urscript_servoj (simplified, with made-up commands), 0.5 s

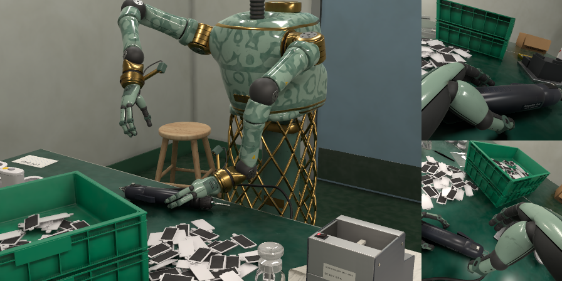R joints 125 36 38 106 91 22 -115, 449 -99 189, -13 32 -94, 98 18 -8, 63, tips 13 1 104, 18 77 105, 3 77 105. L joints 75 -1 12 78 -27 69 55, 454 18 20, 34 -82 -47, -94 -33 -10, 57, tips 12 -4 105, 17 -75 106, 3 -73 105. Torso joints 684. Camera 1559 1006 617, -75 -59 -29, -62 79 -1
right: servoj([2.1749, 0.6266, 0.6686, 1.8417, 1.5803, 0.3760, -2.0098])
right: rq_move(55)
right: set_thumb([0.013, 0.001, 0.104])
right: set_index([0.018, 0.077, 0.105])
right: set_middle([0.003, 0.077, 0.105])
left: servoj([1.3074, -0.0092, 0.2097, 1.3542, -0.4655, 1.2068, 0.9614])
left: rq_move(74)
left: set_thumb([0.012, -0.004, 0.105])
left: set_index([0.017, -0.075, 0.106])
left: set_middle([0.003, -0.073, 0.105])
set_torso([0.684])

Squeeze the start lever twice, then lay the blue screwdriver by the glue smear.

right: servoj([2.1763, 0.6269, 0.6683, 1.8432, 1.5792, 0.3763, -2.0082])
right: set_thumb([0.013, 0.001, 0.105])
left: servoj([1.3849, 0.0074, 0.2137, 1.4705, -0.4599, 1.2406, 0.9428])
left: rq_move(68)
left: set_thumb([0.013, -0.003, 0.105])
left: set_index([0.018, -0.075, 0.106])
left: set_middle([0.003, -0.075, 0.106])
